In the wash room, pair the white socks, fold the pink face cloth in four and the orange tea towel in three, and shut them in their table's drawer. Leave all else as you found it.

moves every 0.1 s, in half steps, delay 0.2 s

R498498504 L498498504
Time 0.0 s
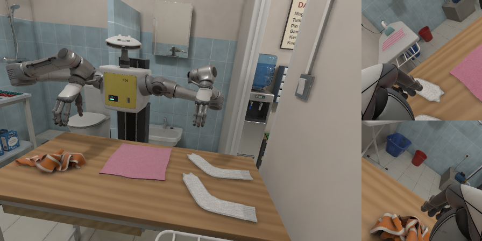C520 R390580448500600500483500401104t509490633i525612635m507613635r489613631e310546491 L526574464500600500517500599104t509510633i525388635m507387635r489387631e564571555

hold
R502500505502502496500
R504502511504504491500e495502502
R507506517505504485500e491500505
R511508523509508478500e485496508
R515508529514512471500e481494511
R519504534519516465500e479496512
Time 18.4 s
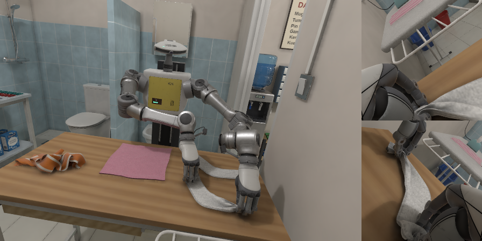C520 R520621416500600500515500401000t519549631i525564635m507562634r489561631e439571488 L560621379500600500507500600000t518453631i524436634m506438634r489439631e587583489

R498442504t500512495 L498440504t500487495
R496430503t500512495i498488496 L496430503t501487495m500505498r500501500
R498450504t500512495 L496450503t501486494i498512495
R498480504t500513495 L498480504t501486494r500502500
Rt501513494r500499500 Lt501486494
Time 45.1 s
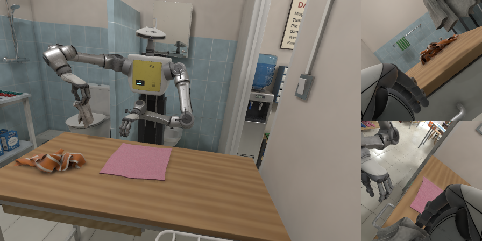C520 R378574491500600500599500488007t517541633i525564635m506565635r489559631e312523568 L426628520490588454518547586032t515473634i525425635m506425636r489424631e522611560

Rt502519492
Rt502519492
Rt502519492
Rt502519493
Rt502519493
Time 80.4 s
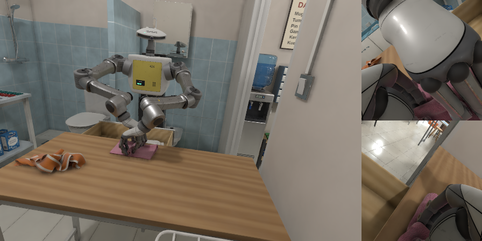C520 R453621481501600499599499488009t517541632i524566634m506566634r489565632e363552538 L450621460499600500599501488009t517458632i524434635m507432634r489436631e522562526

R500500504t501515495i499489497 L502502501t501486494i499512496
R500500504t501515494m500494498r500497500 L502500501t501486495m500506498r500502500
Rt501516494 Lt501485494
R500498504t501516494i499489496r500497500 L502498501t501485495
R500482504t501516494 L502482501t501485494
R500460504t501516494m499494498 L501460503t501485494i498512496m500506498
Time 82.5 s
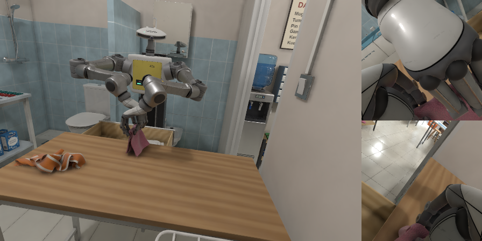C520 R454591484500600500599500488006t517541633i525563635m506564635r489561632e359533537 L452592462500600500599500488007t517458632i524435635m507434635r489438632e532547525

R563496586t502520492 L566494583t501485494
R564504587t502520492 L565504585t501485494
R564504589t502520492 L563502586t501485494
R561508590t502520492 L564506589t501485494e582494560
R557520588t502520492 L561516585t501485494e575492561
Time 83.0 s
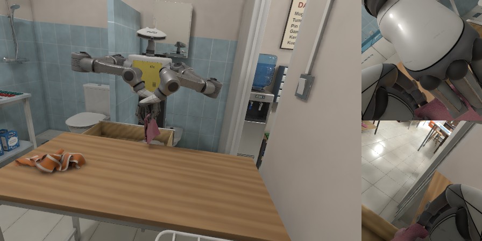C520 R470587504500600500599500488006t517541633i525563635m507564635r489561632e364528536 L468587483500600499599500488007t517458632i524435635m507434635r489438632e558547538

R554538580t502520492 L553536579t501485494
R542566565t502520492 L540564564t501485494r500501500
R525586545t502520492 L525586544t501485494
R509600531t502520492 L512598530t501485494
R502606523t502520492 L503602521t501485494
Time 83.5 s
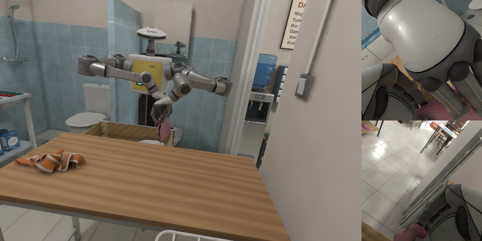C520 R484597524500600500599500488006t517541633i525563635m507564635r489561632e372538534 L482597503500600499599500488007t517458632i524435635m507434635r489439632e573550553

R493606519499500493500t502520492 L492604516499500493500t501485494
R484606514497500483500t502520492 L482604514497500483500t501485494
R466604510496500476500t502520492 L468598511496500476500t501484494
R450600511496500471500t502519492 L451594509496500471500t501484494i499512496m500506498
R435594511495500469500t502519493 L437586510494500471500t501484494
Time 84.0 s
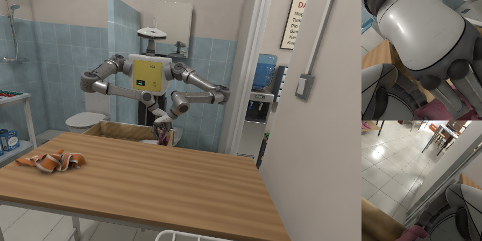C520 R484624528507600499599493488006t517541633i525563635m507564635r489561632e366565540 L481625507508600500599492488007t517458632i524435635m507434635r489439632e569564553

R426590511495500469500t502519493 L429580510493500470500t501484494i499512496
R423580512496500471500t502519493 L426572511493500472500t501483493m499506498
R425568512497500474500t502519493 L428560511496502476500t501483493
R435554511497500479500t502519493 L440544509496502480500t501483493
R452536508498500486500t502519493 L454530507496500485500t501483493m500506498
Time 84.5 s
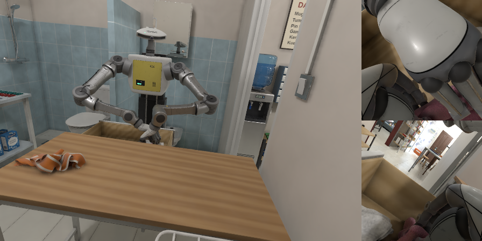C520 R467647530533594496594467489006t517542633i525563635m507564636r489561632e344586559 L465648509533594497594466489007t517459633i525436635m506435635r489439632e546578542

R473520505499500493500t502519493r500497499 L473516505497500492500t501482493r500501500
R489510504499502497500t502518493 L490506502t501482493
Rt502518493m499492497 L499500502t501482493
R499500502500500500500t502518493 Lt501482493i498512496
R499500502t502518493 Lt501482493
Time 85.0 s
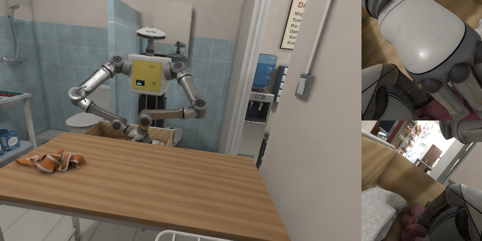C520 R459653531542591494590457489006t517542633i525564636m507564636r489561632e339588564 L456653510542591495590458489007t517459633i525436635m506435635r489440632e537581539

Rt502518493 Lt501482493
Rt502518493 Lt501482493
Rt502518493 Lt501482493
Rt502518493 Lt501482493
Rt502518493 Lt501482493
Rt502518493 Lt501482493
Rt502518493 Lt501482493
Rt502518493 Lt501482493
Rt502518493 Lt501482493
Rt502518493 Lt501482493
Rt502518493 Lt501482493
Rt502518493 Lt501482493
Rt502518493 Lt501482493
Rt502518493 Lt501482493
Rt502518493 Lt501482493
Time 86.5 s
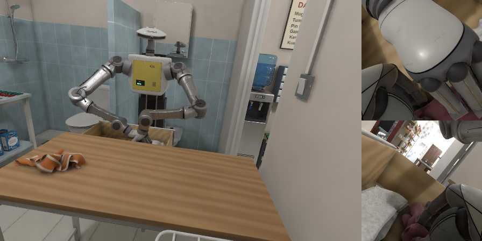C520 R459653531542591495590458489006t517542633i525564636m506564636r489561632e339587564 L456653510542591495590458489007t517459633i525436635m506435635r489440632e537581539

Rt502518493 Lt501482493
Rt502518493 Lt501482493
Rt502518493 Lt501482493
Rt502518493 Lt501482493
Rt502518493 Lt501482493
Rt502518493 Lt501482493
Rt502518493 Lt501482493
Rt502518493 Lt501482493
Rt502518493 Lt501482493
Rt502518493 Lt501482493
Rt502518493 Lt501482493
Rt502518493 Lt501482493
Rt502518493 Lt501482493
Rt502518493 Lt501482493
Rt502518493 Lt501482493
Rt502518493 Lt501482493
Rt502518493 Lt501482493
Rt502518493 Lt501482493
Rt502518493 Lt501482493
Rt502518493 Lt501482493
Rt502518493 Lt501482493
Rt502518493 Lt501482493
Rt502518493 Lt501482493
Rt502518493 Lt501482493
Rt502518493 Lt501482493
Rt502518493 Lt501482493
Rt502518493 Lt501482493
Rt502518493 Lt501482493
Rt502518493 Lt501482493
Rt502518493 Lt501482493
Rt502518493 Lt501482493
Rt502518493 Lt501482493
Rt502518493 Lt501482493
Rt502518493 Lt501482493
Rt502518493 Lt501482493
Rt502518493 Lt501482493
Rt502518493 Lt501482493
Rt502518493 Lt501482493
Rt502518493 Lt501482493
Rt502518493 Lt501482493
R498498504t502518493 Lt501482493
R498496504t501518493 L497496501t501483493i498511496
R496496503t501514495i498489496m500493497r500498499 L495496502t501485494i499510497m500505498
R496496503t500505498i499495498m500497498r500501499 L495496502t501486495
R496496503t499495501i499501500m500501499r500505499 L497496501t501489496i499508498m500504499r500499500
R496496503m500500499r500504499 L497496501t500497499i499503499m500501500r500497500
R496496503t499492502i499503500m500503500r500506500 L495496502t499506501i500496500m500497500r500492499
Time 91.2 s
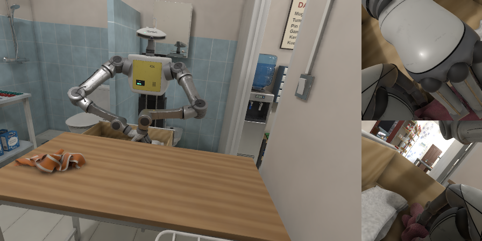C520 R458653532542591495590458489009t517540633i525565636m506565636r489563631e338587564 L456653510542591495590458489008t517460633i525436635m506435635r489440632e537581539

R495496502t499496501i500501500m500501500r500502500 L495496502t499504501i500498500m500499500r500495499
R495496502t499493501i500504500m500505500r500504500 L496494503t499508501i500495500m500496500r500494500
R496496503t500500499i501500500m501500500r500499500 L496494503t499505500i500498500m500499500r500498500
R496496503t500498499i500503500m500503500r500503500 L496496503t499507500i500495500m500496500r500495500
R495494502t500502499i500500499m500499500r500500501 L495496502t500501500i500499500m500499500r500498500
